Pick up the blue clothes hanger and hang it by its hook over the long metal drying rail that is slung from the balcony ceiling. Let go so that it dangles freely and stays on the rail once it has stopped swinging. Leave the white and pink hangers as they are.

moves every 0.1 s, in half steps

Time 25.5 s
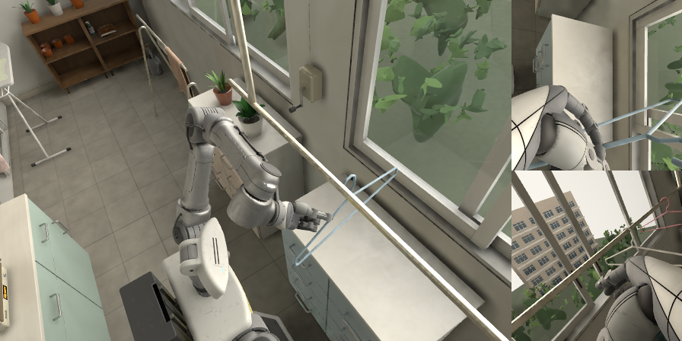C548 R539643261551547572583494444104t509490633i525612635m507613635r489613631e482705211 L526678366596522483510415448000t518457622i522441623m507451568r489453560e445650434

L496450501500508510500t500489495
L496444501500510512500t500489495
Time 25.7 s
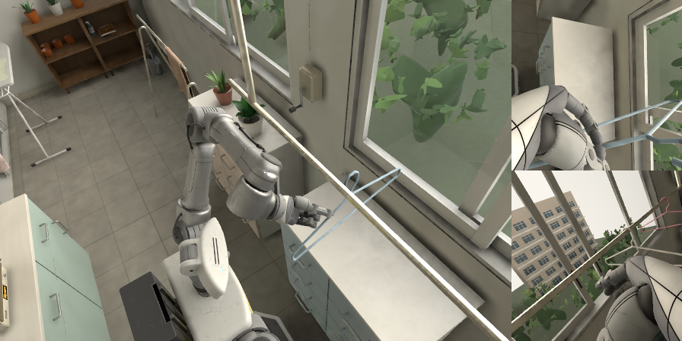C548 R539643261551547572583494444104t509490633i525612635m507613635r489613631e482705211 L526673366595525480512415448000t518457622i522441623m507451568r489453560e445650435

L498444500500508510500t501487494i501513492r500501500
L498448500t500488495i500512493
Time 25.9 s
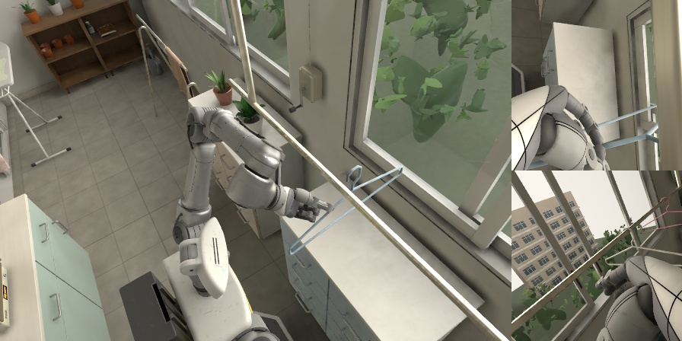C548 R539643261551547572583494444104t509490633i525612635m507613635r489613631e482705211 L526667366593529477514416448000t518457622i521441622m507451568r489453560e446650434

L498454500502502500500t501485493i502515491
L496460499t502482491i504517489e493490484
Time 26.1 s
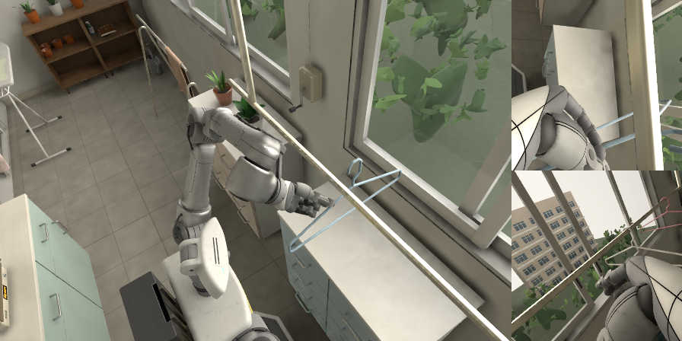C548 R539643261551547572583494444104t509490633i525612635m507613635r489613631e482705211 L526663366592530476514416447000t518457622i519442622m507451568r489454560e446649433

L496466501t502479489i505520486
L496472501t502476487i505522484
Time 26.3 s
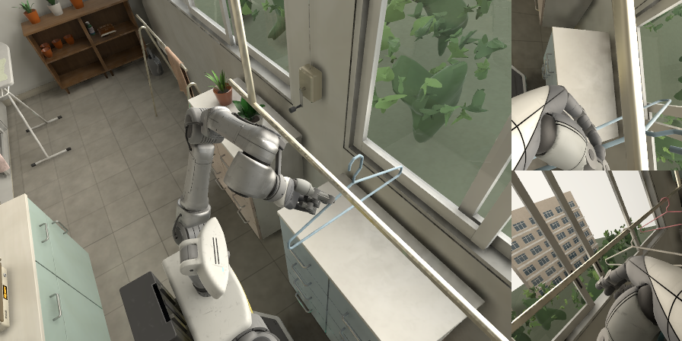C548 R539643261551547572583494444104t509490633i525612635m507613635r489613631e482705211 L526659366592530476514416447000t518457622i519442622m507451568r489454560e445648432

L496484501t503474485i506524482
Lt502475486i505523483
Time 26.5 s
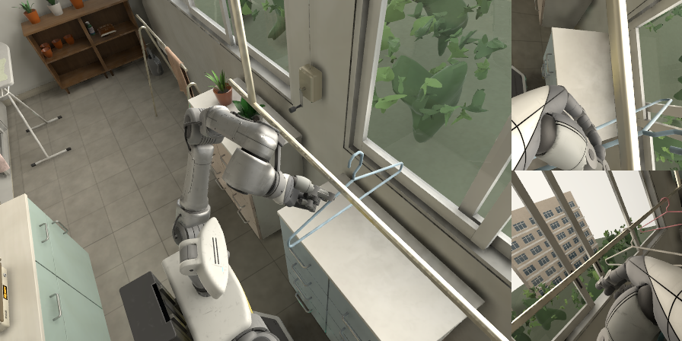C548 R539643261551547572583494444104t509490633i525612635m507613635r489613631e482705211 L526657366592530476514416447000t518457622i519442622m507451568r489454560e445648431

L496498501t502480490i504519487m500500499r500499500
Lt501485493i503514491m500499498r500499499
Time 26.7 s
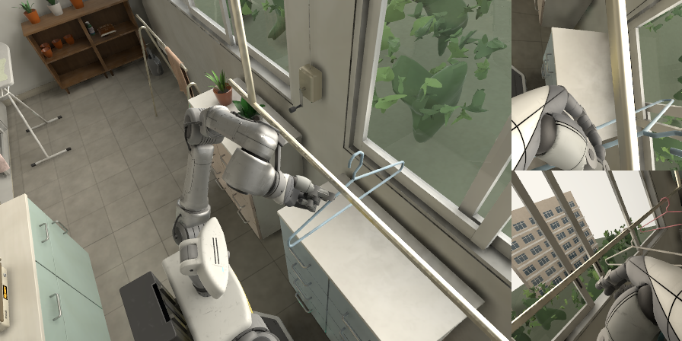C548 R539643261551547572583494444104t509490633i525612635m507613635r489613631e482705211 L526657366592530476514416447000t518457622i520442622m507451567r489453560e445648431

Lt500489495i502511493m500500499
Lt500489495
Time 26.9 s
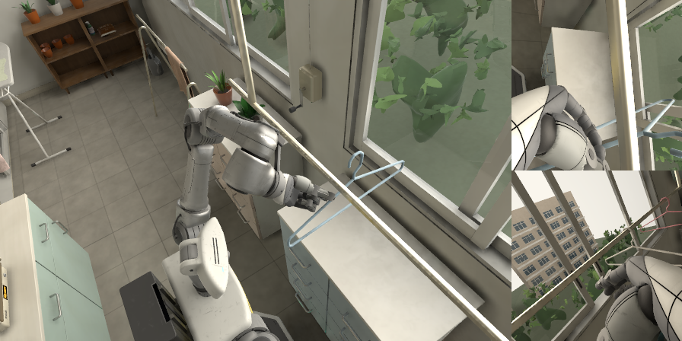C548 R539643261551547572583494444104t509490633i525612635m507613635r489613631e482705211 L526657366592530476514416447000t518457622i520441622m507451566r489453559e445648431

Lt500489495m500501501r500500501
L496498501t500489495
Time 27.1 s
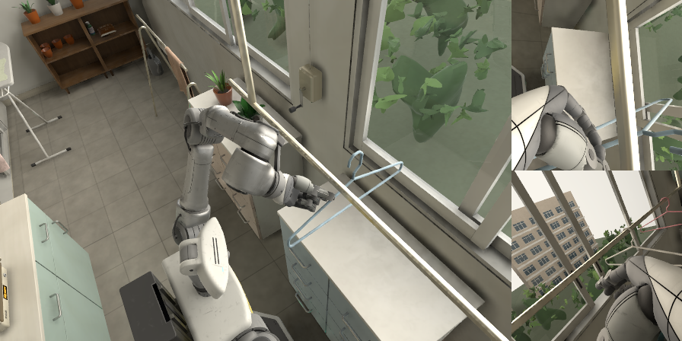C548 R539643261551547572583494444104t509490633i525612635m507613635r489613631e482705211 L526657366592530476513416447000t518457622i519442622m507451566r489453559e445648431

Lt500489495
Lt500489495
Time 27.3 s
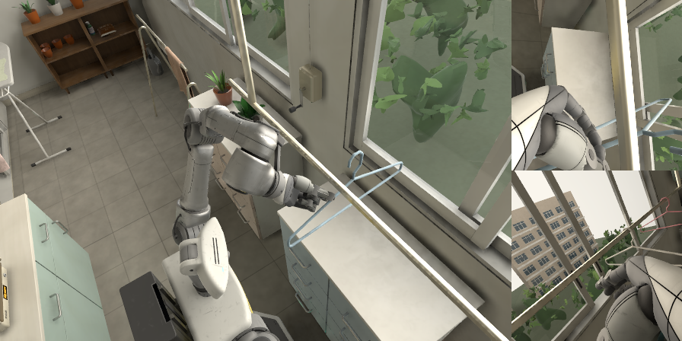C548 R539643261551547572583494444104t509490633i525612635m507613635r489613631e482705211 L526657366592530476514416447000t518457622i519442622m507452567r489453560e445648431

Lt500489495
Lt500489495r500501500
L494498501t500489495
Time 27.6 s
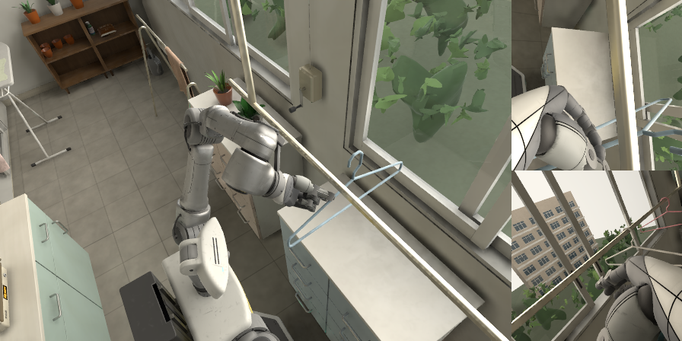C548 R539643261551547572583494444104t509490633i525612635m507613635r489613631e482705211 L526657366592530476514416447000t518457622i519442622m507452567r489453560e445648431

L490496498502500498500t500489495
L486494497504502499500t500489495
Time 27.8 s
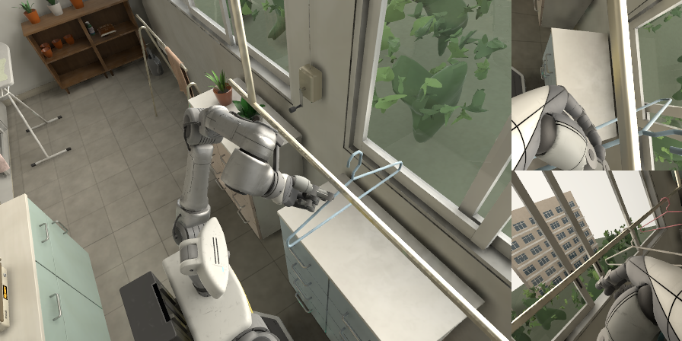C548 R539643261551547572583494444104t509490633i525612635m507613635r489613631e482705211 L525657366593530476513417446000t518457622i519442622m507452567r489454560e444648431

L485494495507504497500t500489495
L485494495507504497500t500489495
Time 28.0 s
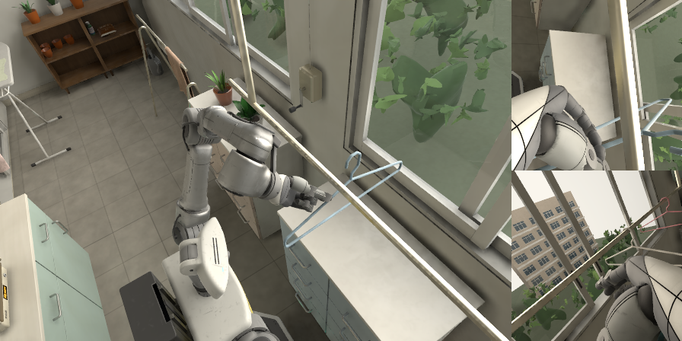C548 R539643261551547572583494444104t509490633i525612635m507613635r489613631e482705211 L524657365592529476511418444000t518457622i519442622m507452567r489454560e444647431

L483494495507504497500t500489495
L481494494507504497500t500489495
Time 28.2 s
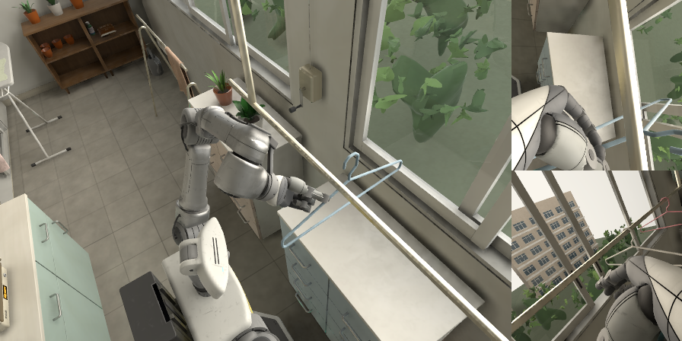C548 R539643261551547572583494444104t509490633i525612635m507613635r489613631e482705211 L522656364592529475510419442000t518457622i519442622m507452567r489454560e443647430

L481494494509504497500t500489495
L481494494509504497500t500489495
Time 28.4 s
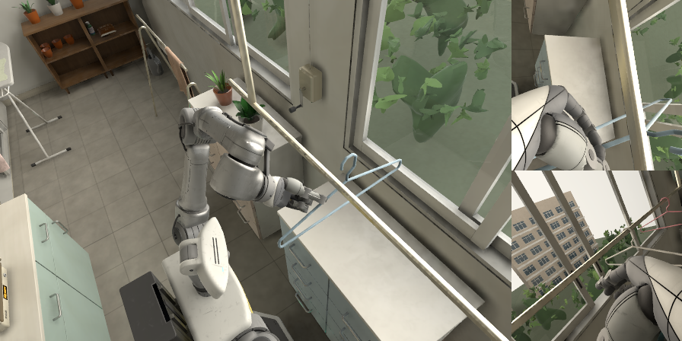C548 R539643261551547572583494444104t509490633i525612635m507613635r489613631e482705211 L521656364592529475509421439000t518457622i519442622m507452567r489454560e442647430

L481494494507504497500t500489495
L481496494507504497500t500489495
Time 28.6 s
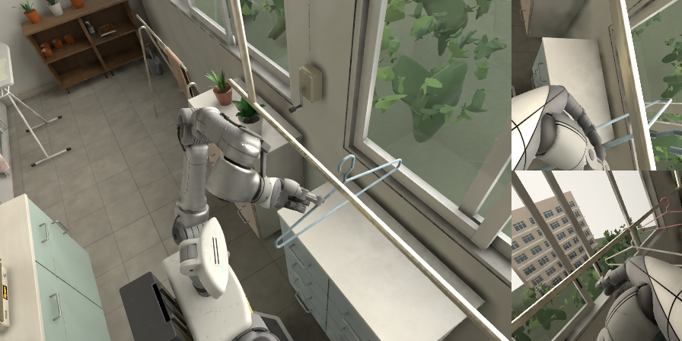C548 R539643261551547572583494444104t509490633i525612635m507613635r489613631e482705211 L519655363592529474507422438000t518457622i519442622m507452567r489454560e441646430

L477498492t500489495
L476502487t500489495
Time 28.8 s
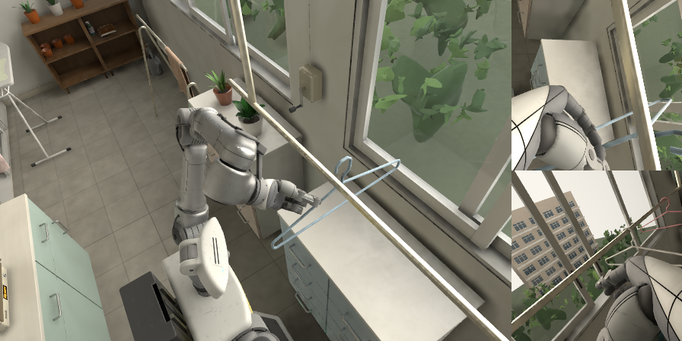C548 R539643261551547572583494444104t509490633i525612635m507613635r489613631e482705211 L517655362592529474506423436000t518457622i519442622m507452567r489454560e440646429

L474506487t500489495
L476512487t500489495
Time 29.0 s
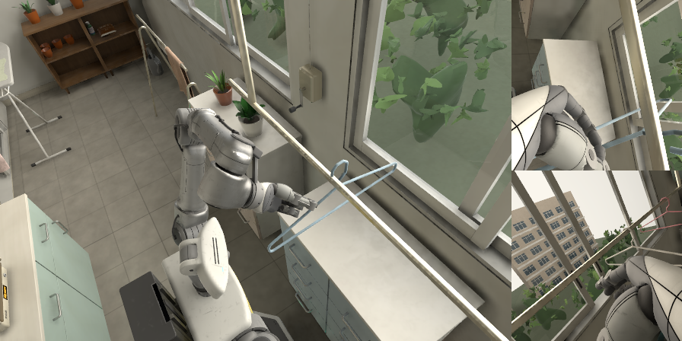C548 R539643261551547572583494444104t509490633i525612635m507613635r489613631e482705211 L515656360592529474506423436000t518457622i519442622m507452567r489454560e439645429

L479514490t499489495
L483518493t499489495
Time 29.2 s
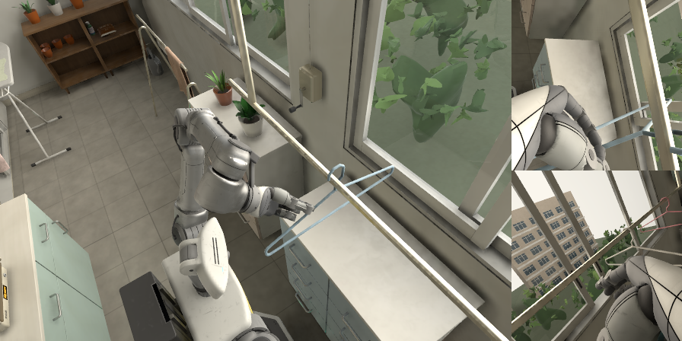C548 R539643261551547572583494444104t509490633i525612635m507613635r489613631e482705211 L513658359592529474506423436000t518457622i519442622m507452567r489454560e438645429

L487522496t499489495
L490524498t499489495
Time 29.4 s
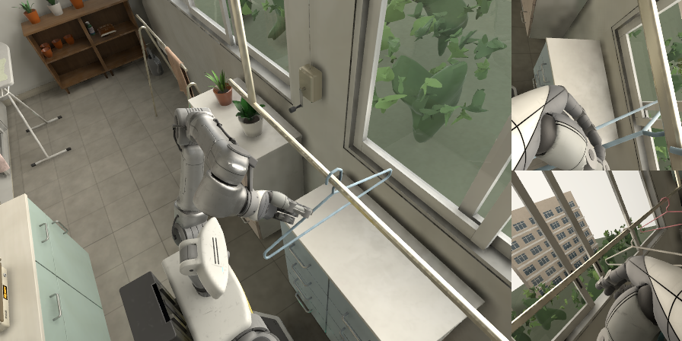C548 R539643261551547572583494444104t509490633i525612635m507613635r489613631e482705211 L512661359592529474506423436000t518457622i519442622m507452567r489454560e438645429

L496522501t499489495
L498518502t499489495
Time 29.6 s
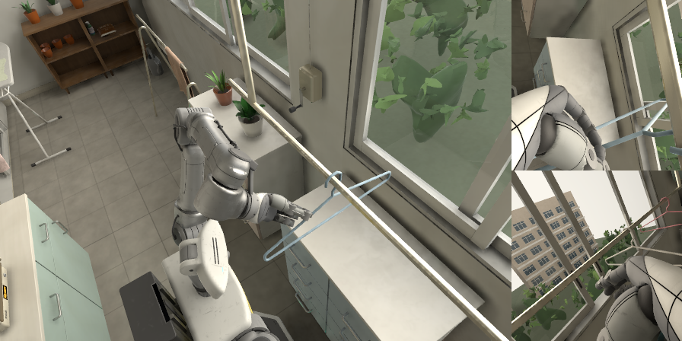C548 R539643261551547572583494444104t509490633i525612635m507613635r489613631e482705211 L512663359592529474506423436000t518457622i519442622m507452567r489454560e438645429

L498516502t499489495
L498512502t499489495
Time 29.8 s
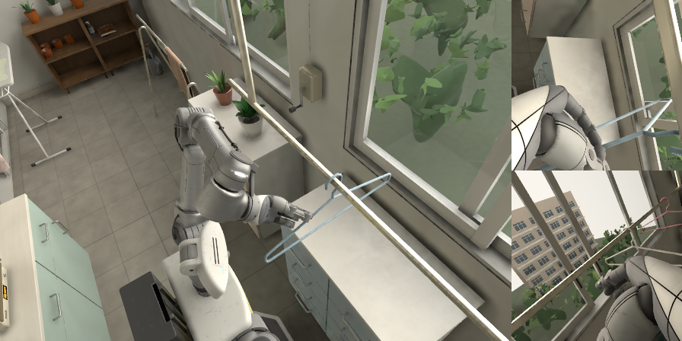C548 R539643261551547572583494444104t509490633i525612635m507613635r489613631e482705211 L512665359592529474506423436000t518457622i519442622m507452567r489454560e439646430

Lt499489495
Lt499489495
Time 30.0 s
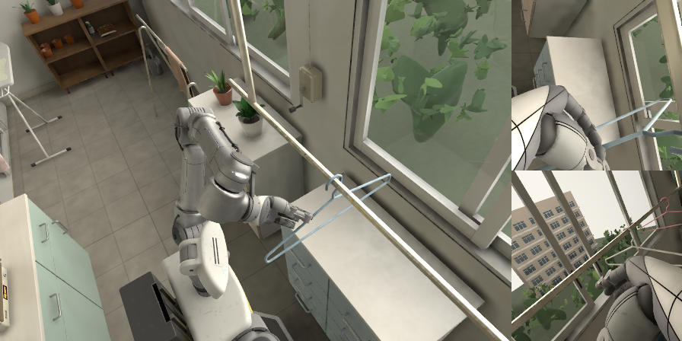C548 R539643261551547572583494444104t509490633i525612635m507613635r489613631e482705211 L513665359592529474506423436000t518457622i519442622m507452567r489454560e439646430

Lt499489495
L496500501t499489495
Lt499493497i501507496
Lt500499500i500501500
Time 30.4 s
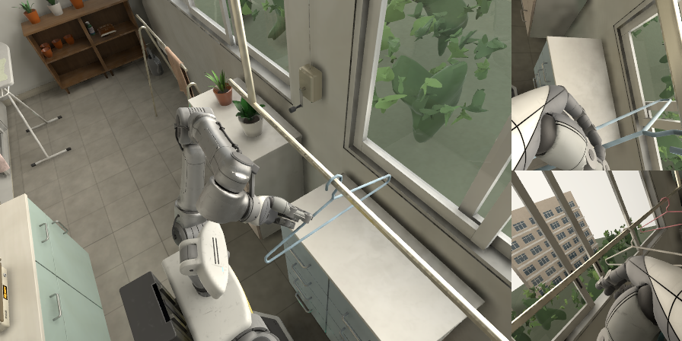C548 R539643261551547572583494444104t509490633i525612635m507613635r489613631e482705211 L512665359592529474506423436000t518457622i519442622m507452567r489454560e439646430

Lt500501500i500499500
hold
